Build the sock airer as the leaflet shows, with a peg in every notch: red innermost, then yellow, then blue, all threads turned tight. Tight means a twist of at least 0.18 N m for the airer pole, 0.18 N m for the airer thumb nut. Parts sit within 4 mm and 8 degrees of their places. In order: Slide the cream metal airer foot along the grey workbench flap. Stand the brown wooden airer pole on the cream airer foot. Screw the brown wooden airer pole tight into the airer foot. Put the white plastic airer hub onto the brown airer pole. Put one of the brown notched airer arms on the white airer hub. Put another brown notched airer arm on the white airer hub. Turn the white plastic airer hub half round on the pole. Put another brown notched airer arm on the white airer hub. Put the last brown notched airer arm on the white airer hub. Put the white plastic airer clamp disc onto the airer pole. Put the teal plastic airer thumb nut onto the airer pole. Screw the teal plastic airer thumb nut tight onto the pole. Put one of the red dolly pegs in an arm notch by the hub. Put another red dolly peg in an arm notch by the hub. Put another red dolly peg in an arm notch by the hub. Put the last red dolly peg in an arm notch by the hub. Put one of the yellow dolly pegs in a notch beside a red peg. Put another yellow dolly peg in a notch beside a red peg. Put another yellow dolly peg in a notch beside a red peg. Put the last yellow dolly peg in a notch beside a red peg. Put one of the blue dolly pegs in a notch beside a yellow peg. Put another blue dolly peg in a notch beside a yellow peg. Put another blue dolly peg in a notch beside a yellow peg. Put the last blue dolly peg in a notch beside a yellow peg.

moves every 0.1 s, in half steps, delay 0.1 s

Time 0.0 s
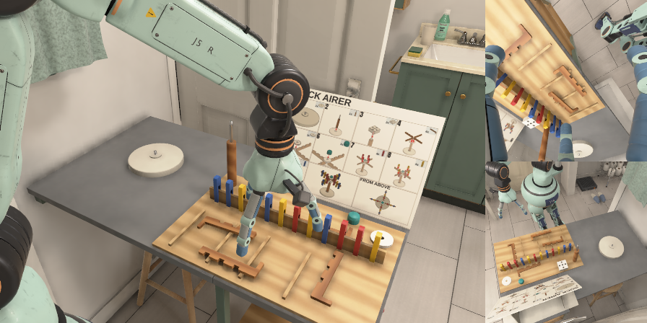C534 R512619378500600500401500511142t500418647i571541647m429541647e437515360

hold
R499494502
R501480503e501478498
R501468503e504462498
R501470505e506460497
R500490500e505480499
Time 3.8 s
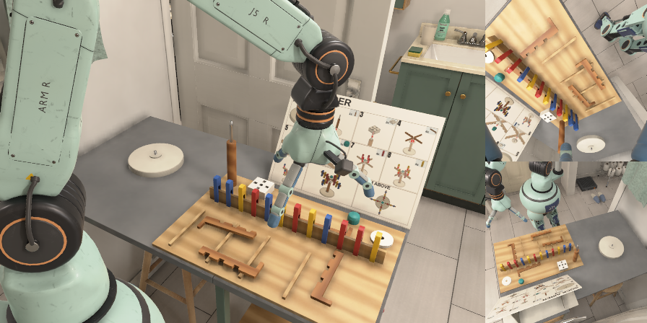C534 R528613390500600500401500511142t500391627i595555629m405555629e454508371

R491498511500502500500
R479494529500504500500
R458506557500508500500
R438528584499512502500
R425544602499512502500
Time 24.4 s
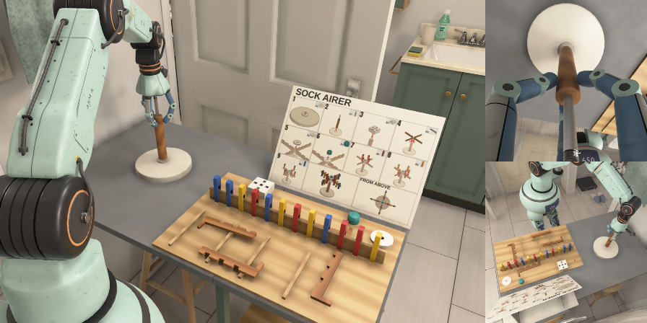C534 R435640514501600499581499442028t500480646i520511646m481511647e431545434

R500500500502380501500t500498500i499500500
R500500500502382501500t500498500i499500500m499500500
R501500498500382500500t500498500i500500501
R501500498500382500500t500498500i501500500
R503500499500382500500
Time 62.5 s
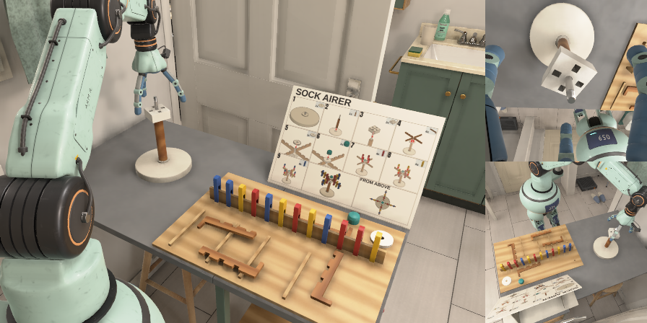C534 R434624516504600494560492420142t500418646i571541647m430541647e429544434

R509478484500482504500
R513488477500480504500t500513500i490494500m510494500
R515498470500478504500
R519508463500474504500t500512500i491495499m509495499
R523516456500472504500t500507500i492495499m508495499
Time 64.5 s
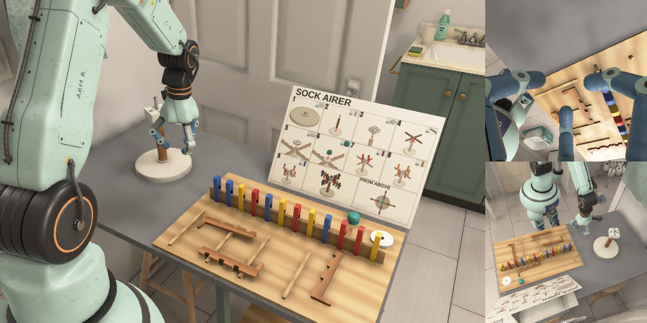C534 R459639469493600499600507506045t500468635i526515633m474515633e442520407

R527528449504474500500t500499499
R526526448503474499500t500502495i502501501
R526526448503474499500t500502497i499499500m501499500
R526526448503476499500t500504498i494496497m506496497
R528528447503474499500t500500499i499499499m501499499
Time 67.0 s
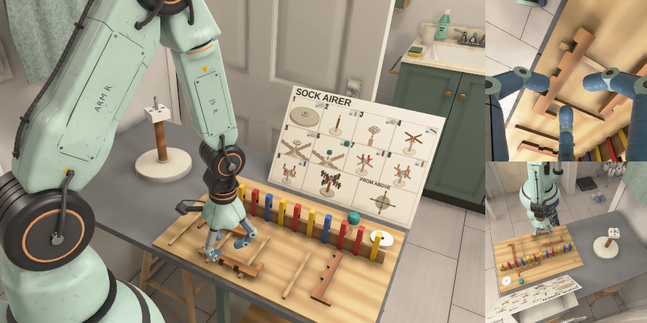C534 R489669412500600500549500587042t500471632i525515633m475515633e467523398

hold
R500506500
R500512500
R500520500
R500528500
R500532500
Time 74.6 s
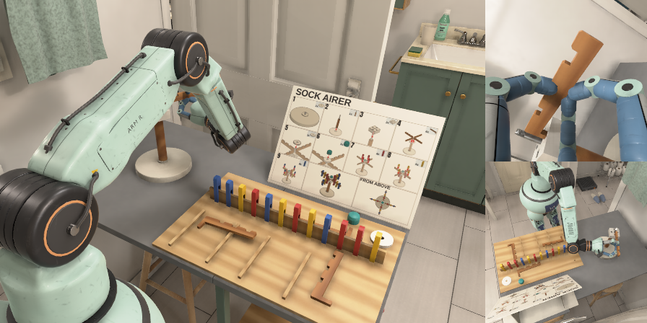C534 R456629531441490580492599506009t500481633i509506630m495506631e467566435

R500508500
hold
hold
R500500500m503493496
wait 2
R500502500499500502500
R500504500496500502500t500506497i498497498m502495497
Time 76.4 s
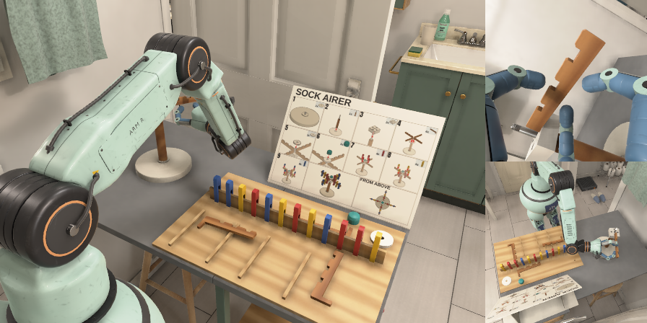C534 R457633529442491581488599503043t500468633i524514632m476514632e468567435

R532492454496496491500
R541488441494492478500
R555500421491486464500
R569516401485482454500i501500500
R577524392483480449500
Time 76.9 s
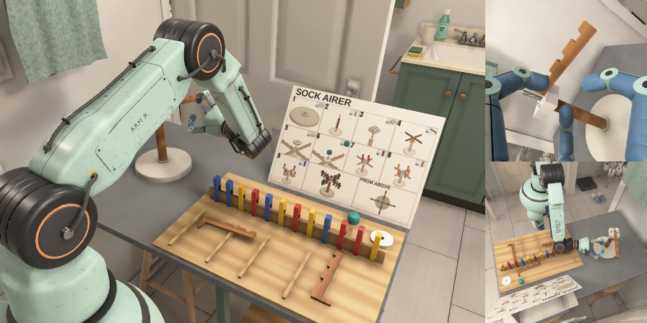C534 R468633512436507576508600497041t500471633i524514632m476514632e475559427

R577524392484478447500
R576524394484476447500
R574524393483474446500
R575524391483472446500
R578524390485472445500
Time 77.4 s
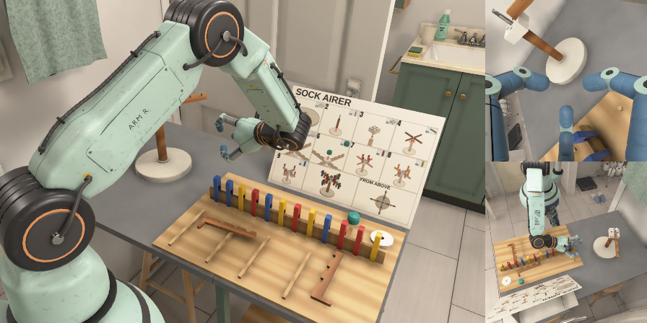C534 R489640482436549559555583491041t500471633i525514632m476514632e483546411

R574524393484470447500
R573526394483468449500
R573526394483468449500
R573524394482466451500
R575526391481464450500
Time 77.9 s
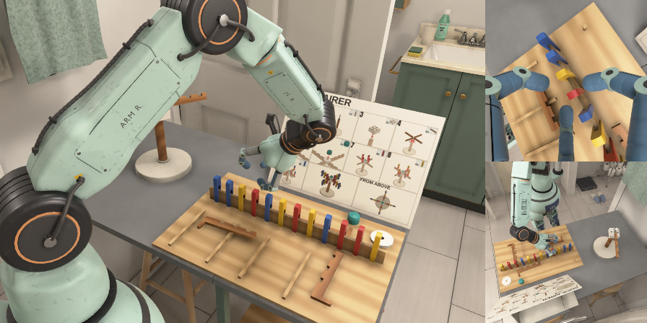C534 R510648453454581535588548504042t500471633i525514632m476514632e485537400

R575528391481462452500
R571530393481464457500
R570536395482464459500
R568544398483466465500
R570550399486470469500
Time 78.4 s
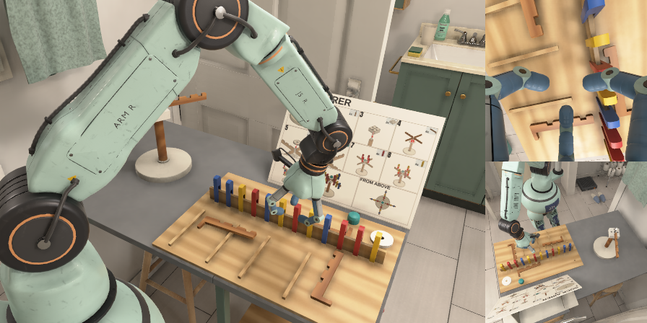C534 R530657423482598512594514531042t500471633i525514632m476514632e485533392

R564556405487474474500
R559556414489478480500
R543544437490484485500
R528530460494492490500
R513514482
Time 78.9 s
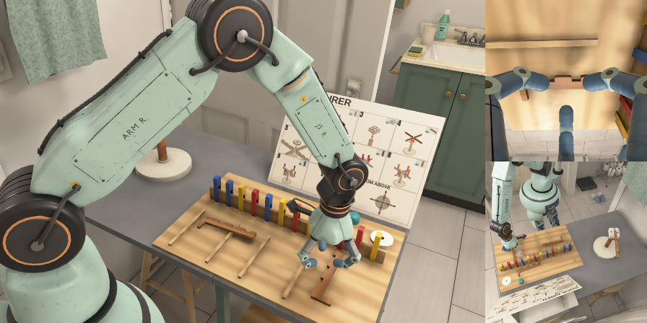C534 R545670401499600501588501548042t500471633i525514632m476514632e494538386

R503506495498498499500
hold
hold
R500504500
R500510500
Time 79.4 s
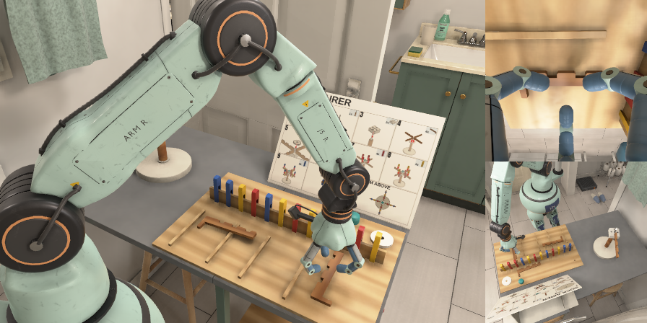C534 R546672400500600500587500549042t500471633i525514632m476514632e495540386

R502520501
R502528501
R500534500
R500532500t500506500i496498500m504498500
R500524500
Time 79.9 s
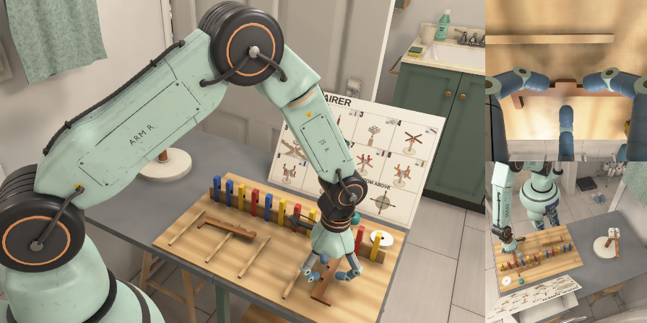C534 R546678400500600500587500549041t500471633i525514632m476514632e498544387

R500514500i496498500m504498500
R500506500t500503500i496498500m504498500
Rt500502500i496498500m504498500
Rt500502500i496498500m504497500
Rt500503500i496498500m504497500
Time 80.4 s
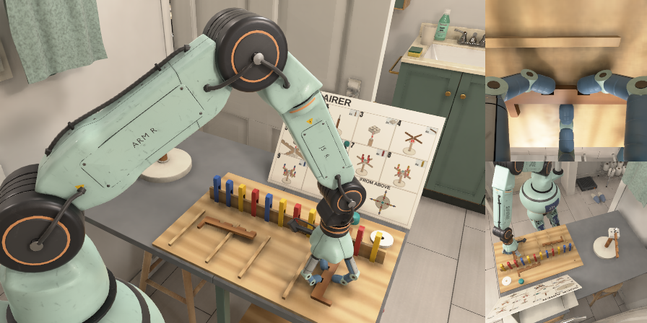C534 R547681400500600500587500549028t500478632i519511632m482511632e499546387

Rt500503500i496498500m499500500
Rt500500499i498499499m501499499
Rt500502498i496498497m505497497
Rt500504497i493496495m509495495
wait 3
R500484500499496502500
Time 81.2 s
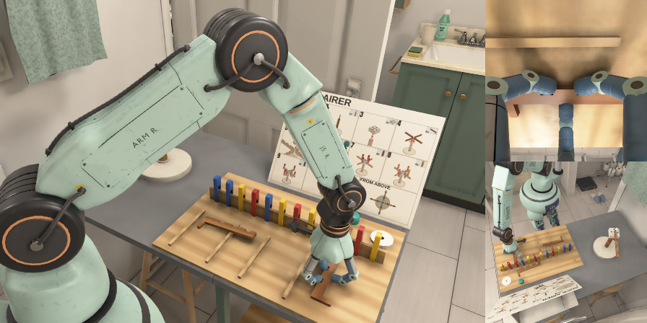C534 R547681400500600500587500549023t500479632i517509631m483510632e499546387

R500464500496490502500
R498440503491470504500
R494424506484448507500
R487422515481436510500
R477428528478430510500
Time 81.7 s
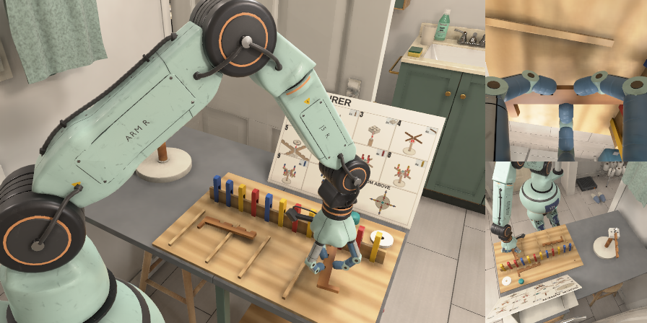C534 R546669400498600493574506567023t500479632i517509631m483510632e494540388

R465436540473426510500
R454444552471424511500
R439454566468420511500
R427462578464418509500
R418466586464416507500
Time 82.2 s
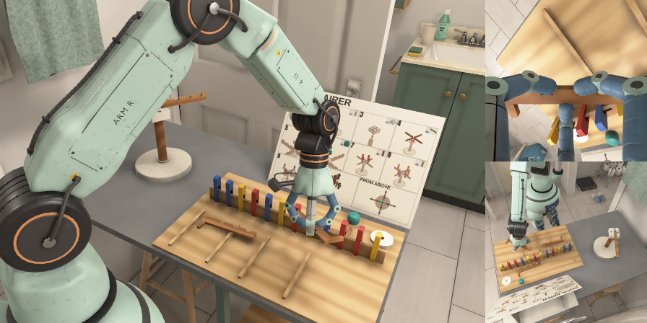C534 R535652412503595468512531594023t500479632i517509631m483510632e480532399

R409470593463416504500
R407472592462416501500
R411472590462418501500
R409474589462418499500
R410474587464418495500
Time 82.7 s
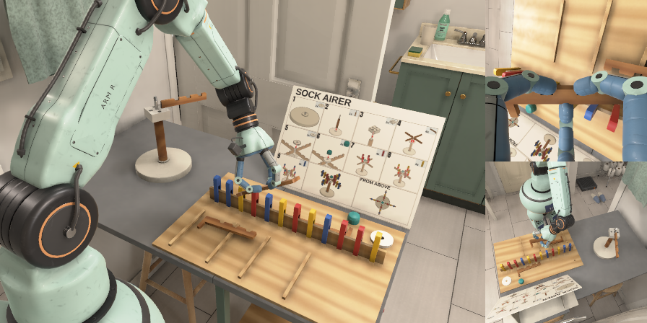C534 R511643436535580451445560558023t500479632i517509631m483510632e458531415

R410472587465420493500
R408472588464420491500
R408474588464418486500
R409474586466418483500
R410472584468418479500
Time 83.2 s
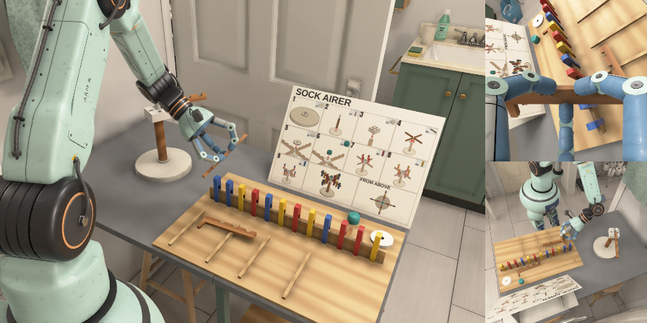C534 R487635460574560470434573483023t500479632i517509631m483510632e434531423

R412472583472420477500i494498497m507495495
R412474583473420475500
R414474584477420473500
R420474578482424471500
R425474574484428472500
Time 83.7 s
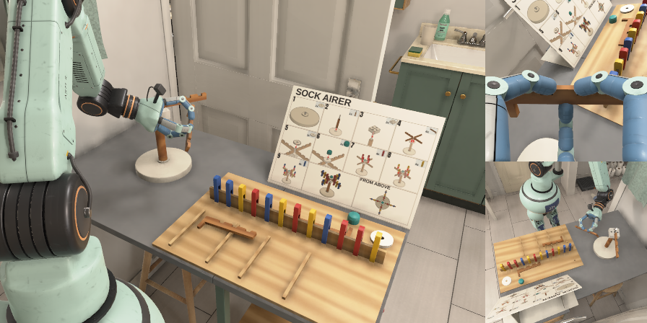C534 R463627484590538521487570430023t500479632i517509631m483509631e417531423

R446482554490448478500
R467490534495466485500
R488496516499482495500
hold
hold
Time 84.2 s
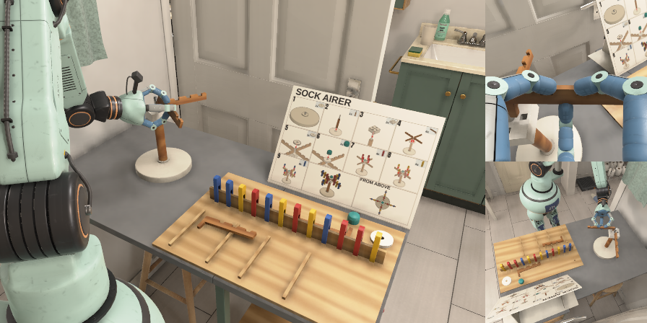C534 R449623498579527555530562427023t500479632i517509631m483509631e413530421

hold
hold
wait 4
R503502499498500499500
R503506499497500498500
R501510498497502498500
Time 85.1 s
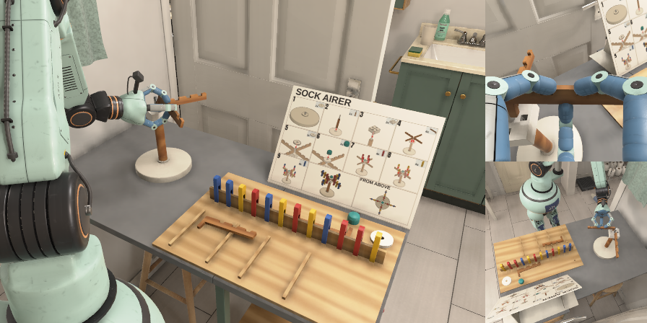C534 R450623498579527556531562427023t500479632i517509631m483509631e413530421

R500510500497502498500
R500510500497500498500
R503508499
R507506500
R508506498
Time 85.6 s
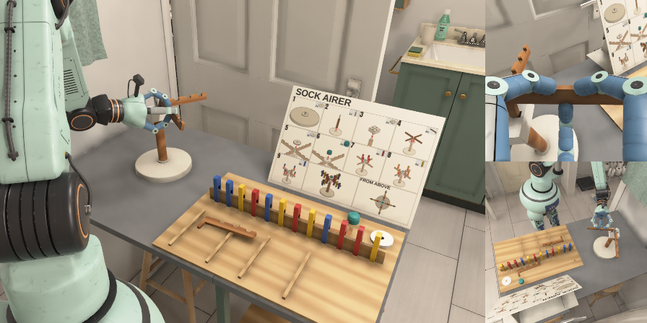C534 R450625497579527554531559425023t500479632i517509631m483509631e413532423

R506504497500500493500
R498498499500498484500
R493496500501498475500
R493496500501498470500
R493498500501498470500
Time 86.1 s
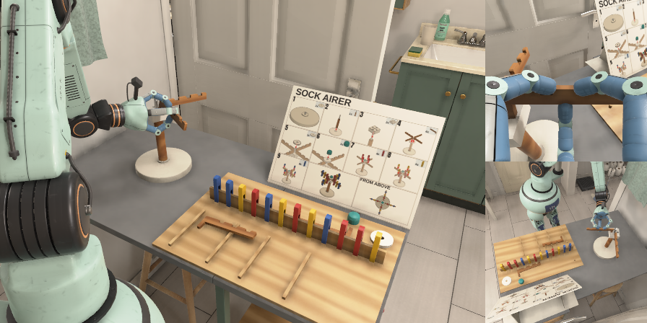C534 R451625497581518555538555426023t500479632i516509631m483509631e411536426

R490500501500498472500
R491504499500498479500
R496508500
R497510501502500497500
R500510500503500499500
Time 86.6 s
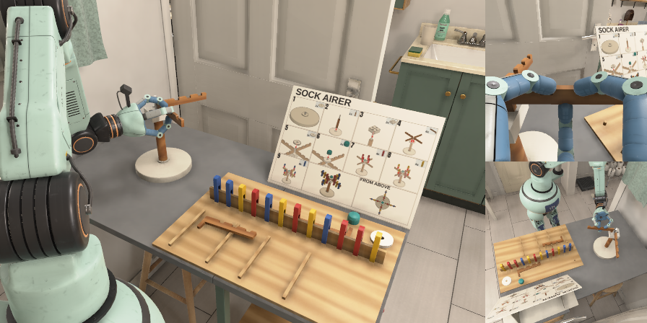C534 R449625497582502557550547427023t500479632i516509631m483509631e408543431

R500510500
R500508500502500501500t500505497i495498498m508497496
R500506500
hold
hold
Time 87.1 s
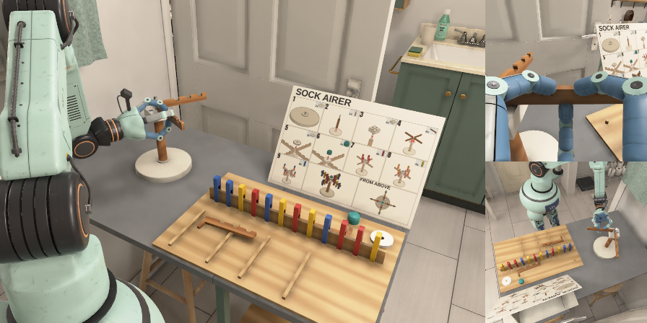C534 R449628497582501557550548428023t500479632i516509632m483510631e408546433

hold
hold
hold
R498500499
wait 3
R500502500502500501500
R500504500505502503500t500503499i496498498m506497497
R500506500505502503500t500501499i498499499m502499499
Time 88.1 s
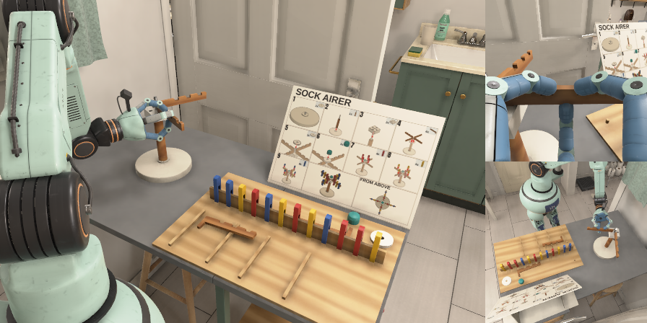C534 R449628497582500557549549428023t500479631i517509632m483510631e408546433

R500506500505502503500t500499500i501501500m499500500
R500504500t500497500i503502500m497502500
Rt500495500i504503500m496502500
R500502500t500492500i508505500m493504500
R498502499i506504500
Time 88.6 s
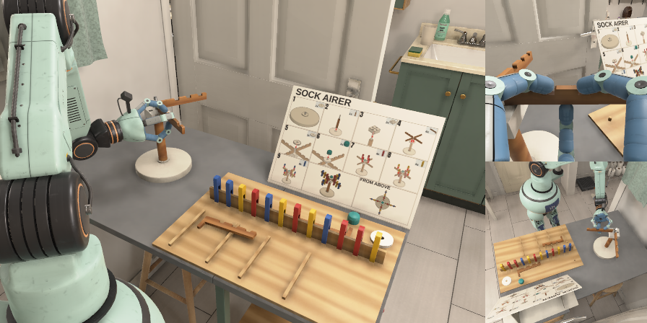C534 R449629497583500555547552429031t500475632i520511632m480512632e407547434

R491500495t500496501
R484498488
R479488485m500500501
R477472484t500501500
R484446488
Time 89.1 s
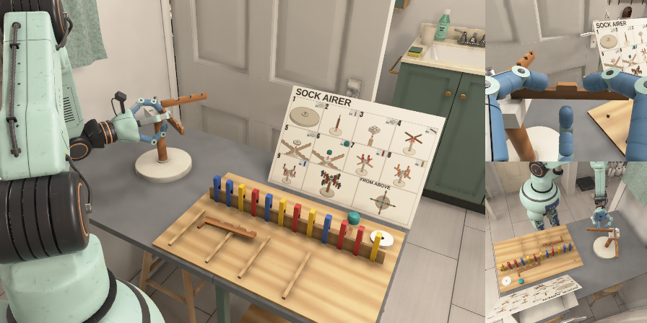C534 R445627495583500556547552429043t500470633i525515632m475515632e405546432

R492422493
R498412499
R500406500
R500408500
R500406500
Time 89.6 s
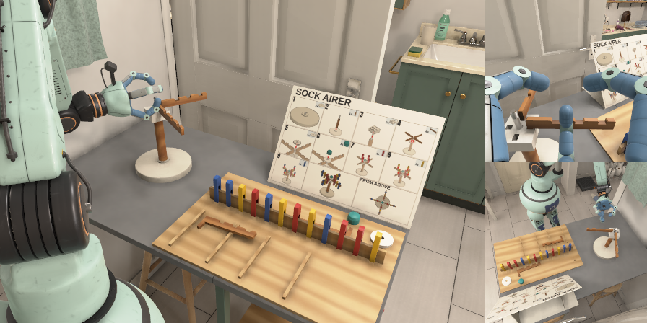C534 R443605494583501556547552429042t500471633i525515632m475514633e407531420

R500406500
R502406501502502501500
R505418499506504506500
R511430497510506510500
R518450497517512519500
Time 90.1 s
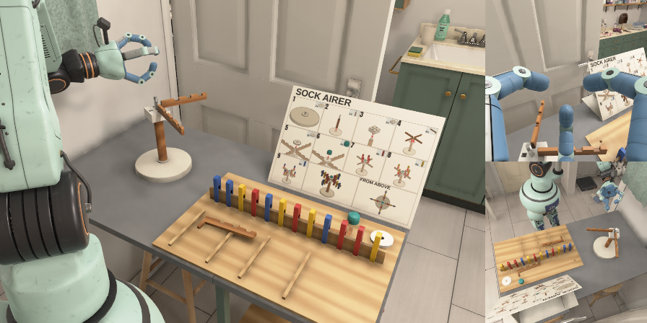C534 R444581493584502554544556430042t500471633i525515632m475514633e413518405

R526468494523518527500
R533490491535524536500
R537510489544532544500t500498500i502501501m497501500
R536530486550540550500
R535542483557546554500t500497501i504502503m496503502
